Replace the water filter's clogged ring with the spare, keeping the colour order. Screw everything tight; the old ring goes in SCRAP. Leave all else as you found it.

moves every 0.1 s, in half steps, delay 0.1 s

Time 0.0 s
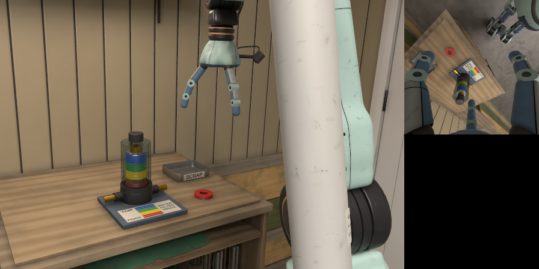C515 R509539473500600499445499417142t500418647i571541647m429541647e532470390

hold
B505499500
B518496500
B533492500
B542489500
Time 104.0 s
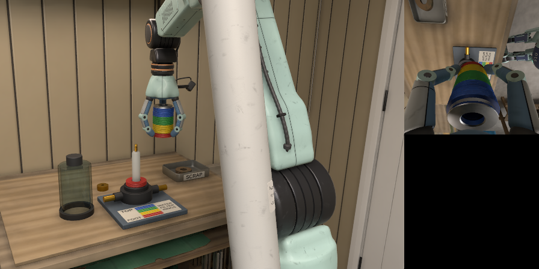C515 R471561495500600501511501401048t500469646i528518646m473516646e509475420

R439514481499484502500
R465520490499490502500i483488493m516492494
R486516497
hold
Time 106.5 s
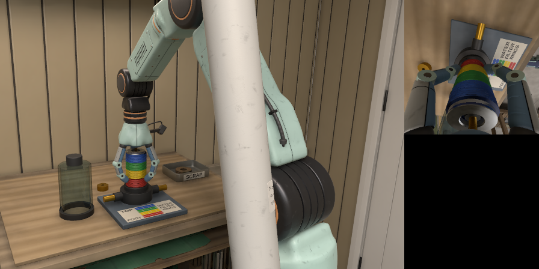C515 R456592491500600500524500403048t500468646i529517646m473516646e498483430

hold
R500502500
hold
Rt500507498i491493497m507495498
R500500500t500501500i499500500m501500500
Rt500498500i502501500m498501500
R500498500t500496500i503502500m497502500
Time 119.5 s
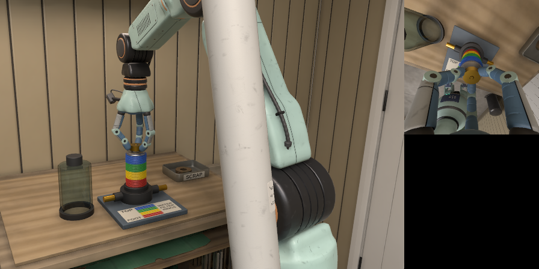C515 R457571490500600500593500536027t500478645i519511646m482511647e503478423

R500500500500612500500
R500502500500610500500
R500502500502602501500
R500500500500564500500
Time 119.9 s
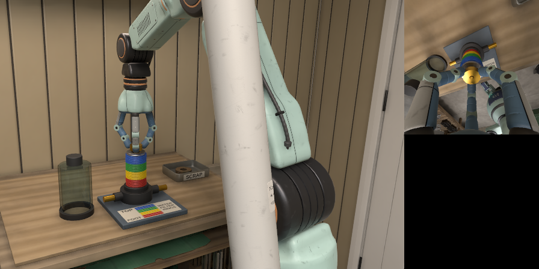C515 R457571490500600500589500454027t500478645i519511646m482511647e503478423

R500502500500524500500
Rt500514494i481491490
hold
R502502501500498500500t500510496i486493493m514492493
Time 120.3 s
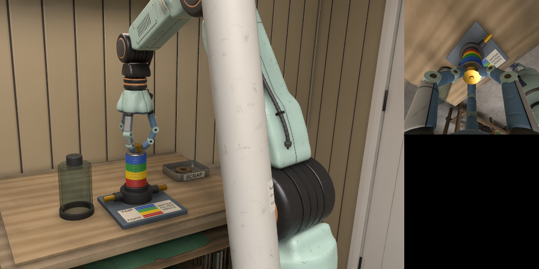C515 R457571490500600500572500430027t500478645i519511646m482510647e503478423

Rt500504499i495497498m505497498
R500502500500494500500t500499500i501500500m499501500
R500502500500482500500t500497500i503502500m498502500
R502502501500466500500t500496500i503502500m497502500
R502500501500434500500
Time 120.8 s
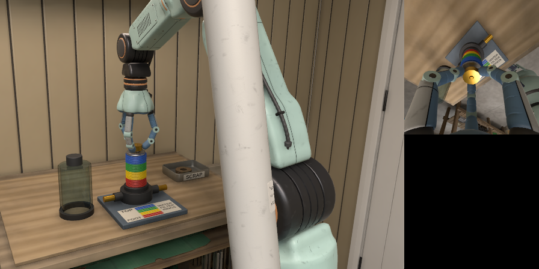C515 R457571490500600500576500435031t500476646i520512646m480511647e503478423

R500500500500406500500
R500500500501396498500t500501500i501500500m496502500
R500500500501392498500t500499500i502501500
R500498500500390500500i502501501m498502500
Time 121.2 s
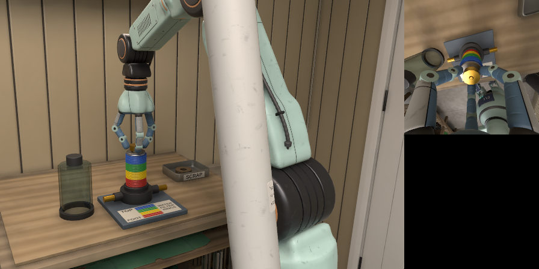C515 R457571490500600500600500491037t500473646i523513646m478513647e503478423

R500498500500392500500
R500500500500392500500t500499501
R500500500500392500500
R500500500500392500500
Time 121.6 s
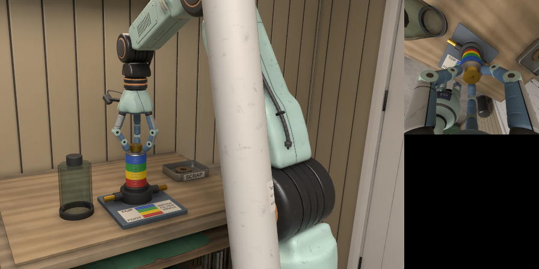C515 R457571490500600500574500567041t500472646i525514647m476515647e503478423

R500500500500394500500
R500500500500392500500
R500500500501392498500
R500500500501392498500
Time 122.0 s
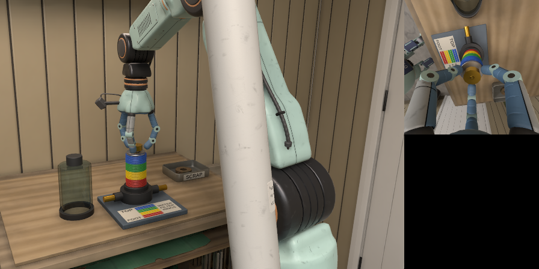C515 R457571490499600500502500600041t500472647i525514647m476515647e503478423

R500500500498392499500
R500500500498390499500
R499500502501392498500
R500498500501392498500
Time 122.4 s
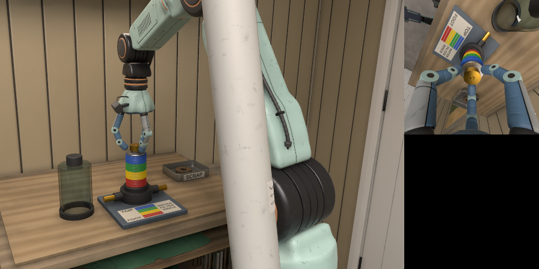C515 R457571490500600500429500570041t500472647i525514647m476515647e503478423

R500498500500392500500
R500500500500394500500
R500500500500394500500
R500500500500392500500
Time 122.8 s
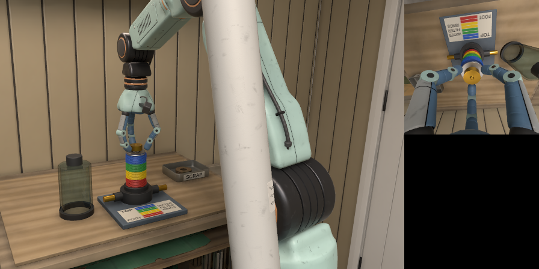C515 R457571491500600500400500496041t500472647i525514647m476515647e503478423

R500500500501392498500
R500500500501392498500
R500500500500392500500
R500500500500392500500
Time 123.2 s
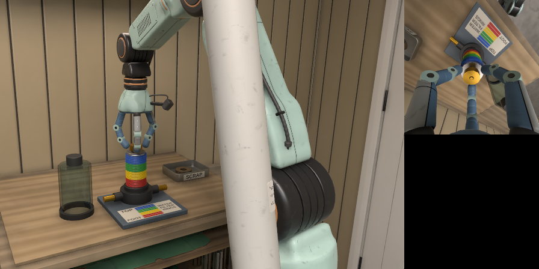C515 R457570490500600500434500424041t500472647i525514647m476515647e503478423

R500498500500392500500
R500498500500392500500
R500500500501400498500
R500500500501438498500
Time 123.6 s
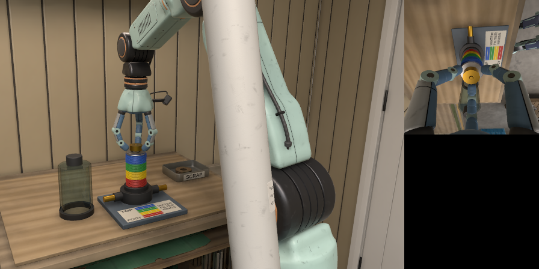C515 R457570491500600500510500400041t500472647i525514647m476515647e503478423

R500500500500476500500
R500500500
hold
Rt500506500i496497500m505496500
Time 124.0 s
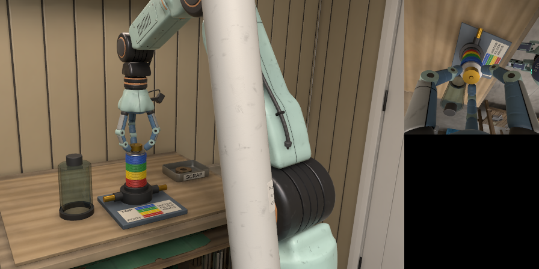C515 R457570491500600500537500407041t500472647i525514647m476515647e503478423

R500500500500502500500
Rt500506500i495497500m505497500
R498500499500502500500t500501500i495497500m506497500
R498500499500504500500i495498500m501499499
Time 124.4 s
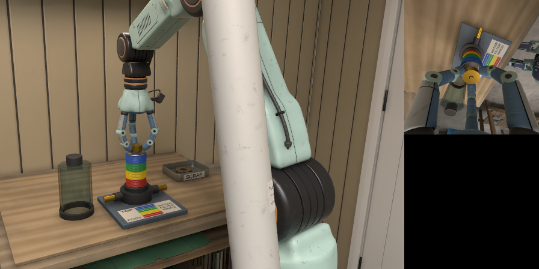C515 R457570491500600500536500407031t500477647i521512647m480512647e503478423

R500500500500512500500t500504499i496498499m504497498
R500500500500526500500t500511496i489494495m511493494
R500500500500558500500t500514494i486493492m515491492
R500500500500590500500
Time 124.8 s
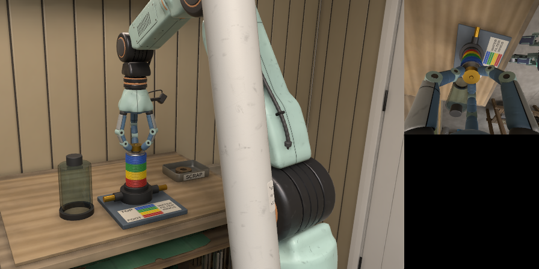C515 R457570491500600500521500402028t500478647i519510647m481512647e503478423

R500500500499604502500t500512495m514490493
R500500500499610502500t500513494i484492492m515489492
R500500500500610500500t500515494i482491491m517488491
R500500500500610500500t500516493i481490490m519487490
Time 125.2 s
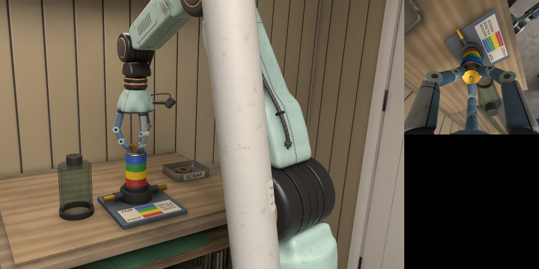C515 R457571491500600500446500416027t500478646i519510646m482512646e503478423

R500498500500610500500
R500498500500610500500
R500500500500610500500
R500500500499610502500
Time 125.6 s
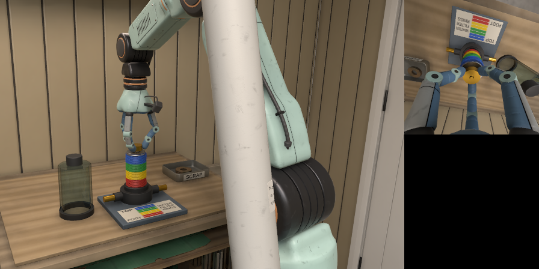C515 R457571491500600500402500483027t500479647i519510646m482512647e503478423

R500500500499610502500
R500498500500608500500
R500500500500610500500i480491490m518486490
R500500500500608500500
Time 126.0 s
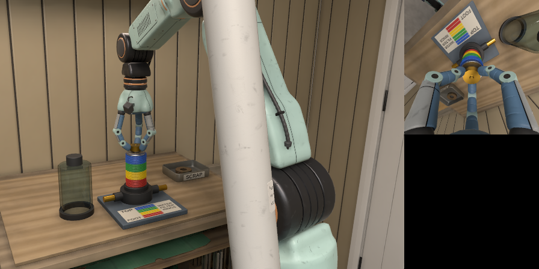C515 R457571491500600500420500560027t500479647i519510646m482512647e503478423

R500498500499610502500
R500500500499610502500
R500500500500610500500
R500500500500608500500
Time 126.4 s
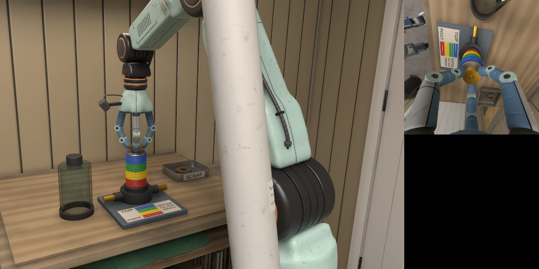C515 R457571491500600500490500600027t500479646i519511646m482511647e503478423

R500500500502608501500
R500498500502610501500
R500500500499608502500
R500500500499610502500
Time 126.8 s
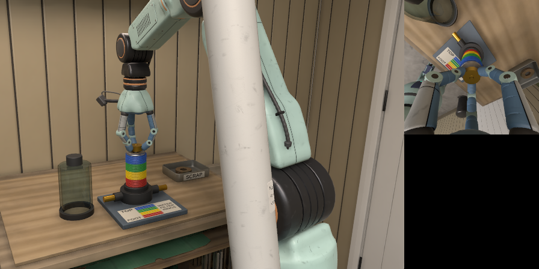C515 R457571491500600500566500575027t500479646i519511646m481511647e503478423

R500500500500612500500
R500500500500610500500
R500500500502610501500
R501500498502610501500
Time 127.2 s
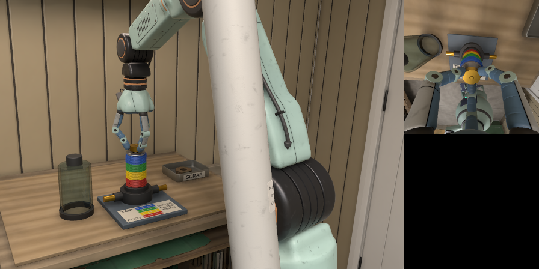C515 R457571491500600500600500503027t500479646i519511646m481511647e503479423

R501500498500610500500
R500500500499602502500
R500500500500564500500
R500498500500524500500
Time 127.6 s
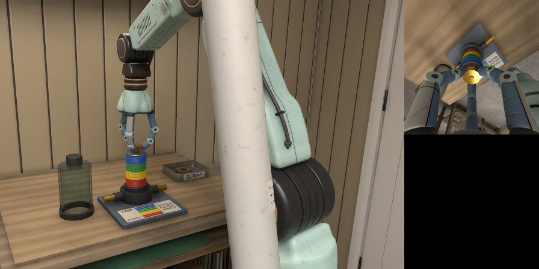C515 R457571491499600500574500433027t500479647i519511646m482511647e503478423

hold
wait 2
Rt500512495i485492493m514489492
R501500498501496498500t500504499i495497498m505496498
R501500498501482498500t500499500i501500500m499500500
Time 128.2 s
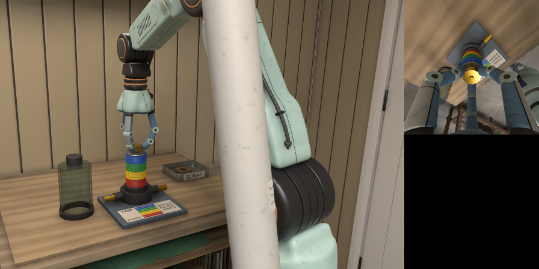C515 R457571491500600500571500430027t500479647i519511646m481511647e503478423

R501500498500464500500t500497500i503502500m497502500
R500500500500434500500t500496500i504503500m496503500
R500500500500406500500t500495499i505503499m494504499
R500500500500394500500t500496499i503502500m496502500
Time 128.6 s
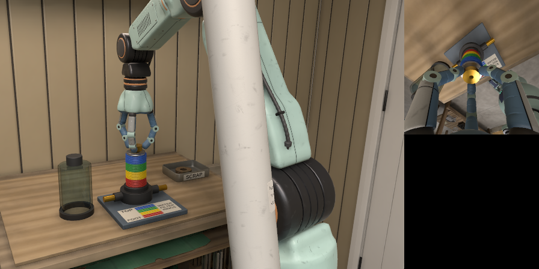C515 R457571490500600500588500453034t500475647i521512647m479512647e503478423

R500500500500392500500t500498500m498501500
R500500500500392500500
R500500500501390498500
R500500500501390498500
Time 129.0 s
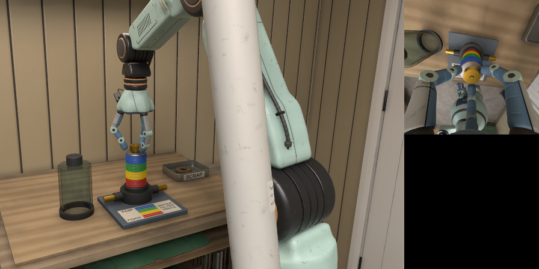C515 R457571490500600500595500531042t500471647i525514646m475514647e503478423

R500500500500392500500
R500500500500394500500
R500500500500392500500
R500500500499392497500
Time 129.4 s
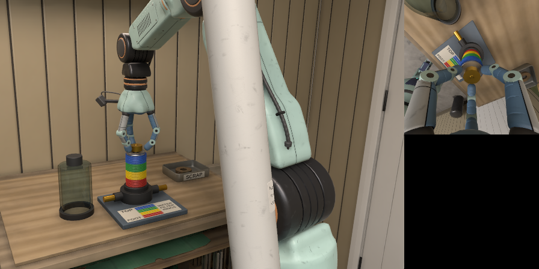C515 R457571490500600501542500591042t500471647i525514646m475514647e503478423

R500500500499392497500
R500500500500392500500
R500500500500390500500
R500500500500392500500
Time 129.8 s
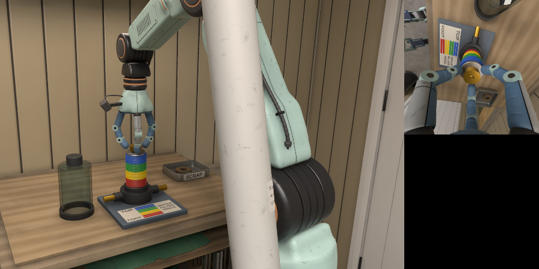C515 R457571490500600500463500593042t500471647i525514646m475514647e503478423

R500500500501392498500
R500500500501392498500
R500500500500392500500
R500500500498390499500
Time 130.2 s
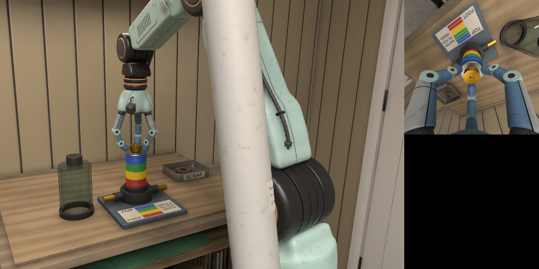C515 R457571490500600500407500537042t500471647i525514646m475514647e503478423

R500500500501390498500
R500500500501390498500
R500498500500392500500
R500500500500394500500
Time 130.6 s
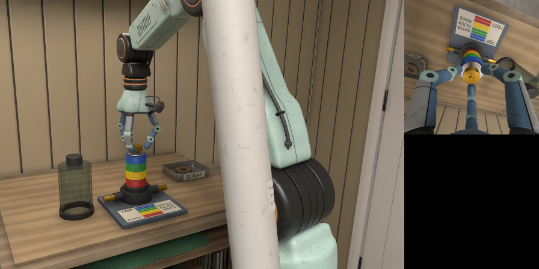C515 R457571490500600500410500457042t500471647i525514646m475514647e503478423

R500500500501392498500
R500500500501392498500
R500500500500392500500
R500500500500390500500
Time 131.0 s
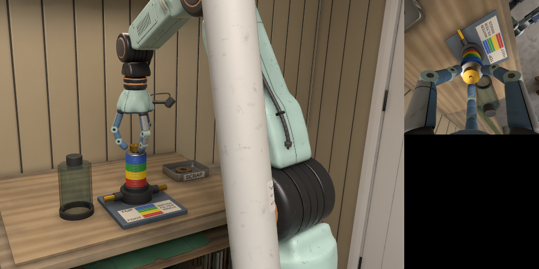C515 R457570490500600500468500405042t500471647i525514646m475514647e503478423

R500500500500400500500
R500500500500438500500
R500500500500478500500
hold
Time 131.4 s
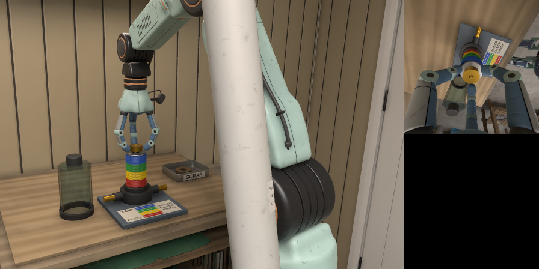C515 R457571490500600500535500406042t500471647i525514646m475514647e503478423

hold
Rt500506500i496497500m505497500
R502500501501502498500
R501500503501504498500t500506500i496497500m505497500
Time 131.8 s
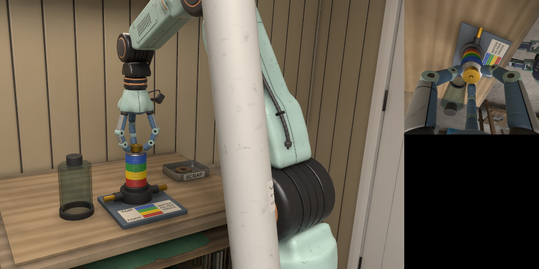C515 R457570490500600500537500407037t500474647i523513647m477513647e503478423

R499500502500504500500i496498500m505497500
R500500500500512500500t500500499i496498500m501499499
R500500500500526500500i498499500
R500500500499558502500t500508497i493496497m508495496
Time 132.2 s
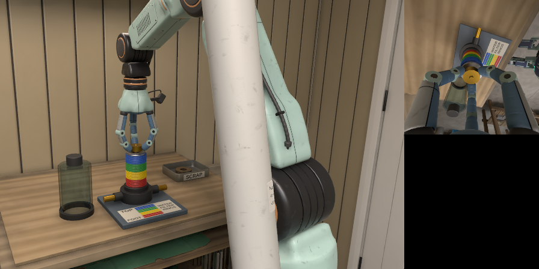C515 R457570491500600500529500404031t500476647i520511647m479512647e503478423

R500500500499590502500t500513495i487493493m515491493
R500500500500606500500t500513496i486493493m515491493
R500500500500610500500i485493493m515490493
R500500500500610500500t500513495i484492492m517489492
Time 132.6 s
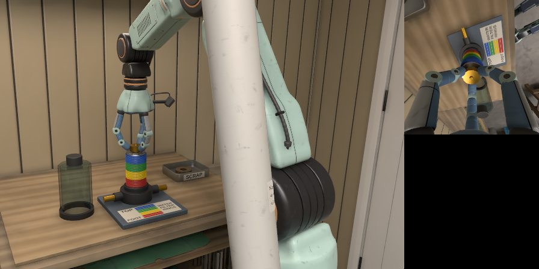C515 R457571491500600500464500407028t500479646i519510646m481512646e503478423

R500500500500610500500t500515493i482491490m518488490
R500500500500610500500i481490490m519487489
R500500500502608501500t500515493
R500500500501610503500
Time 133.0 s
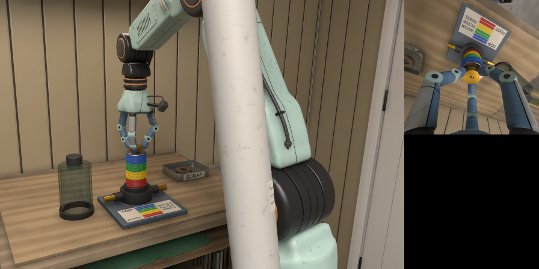C515 R457571491500600500407500463027t500479646i519510646m481512646e503478423

R500498500499610502500
R500500500499610502500
R499500502500610500500
R500498500500608500500
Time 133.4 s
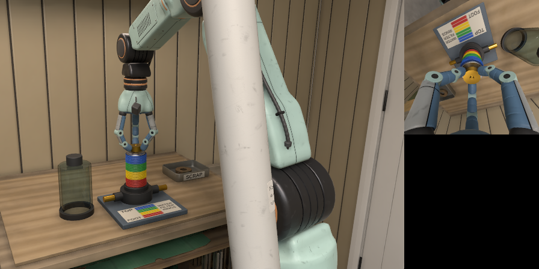C515 R457571490500600500409500542027t500479646i519510646m481512646e503478423

R499500502499610502500i480491490
R501500503501610503500
R502498501502608501500
R502500501500610500500
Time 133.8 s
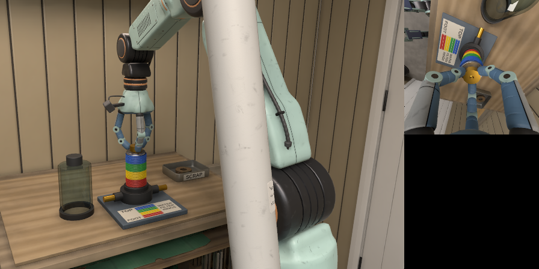C515 R457571490500600500470500595027t500479646i519510646m482512646e503478423

R502500501499610502500
R502498501500612500500
R502500501500610500500
R502500501502610501500
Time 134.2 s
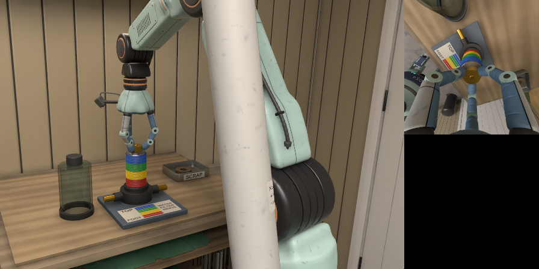C515 R457571490500600500550500587027t500479646i519510646m482512646e503478423

R502498501502610501500
R502500501500608500500
R502500501500608500500i480492490
R502500501500608500500
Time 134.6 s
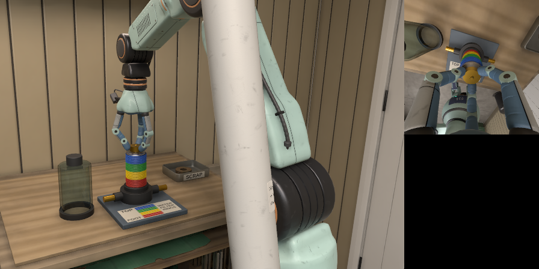C515 R457571491500600500597500523027t500479646i519510646m481512646e503478423

R502500501500610500500
R503500499502610501500
R503500499502602501500
R501500498500566500500
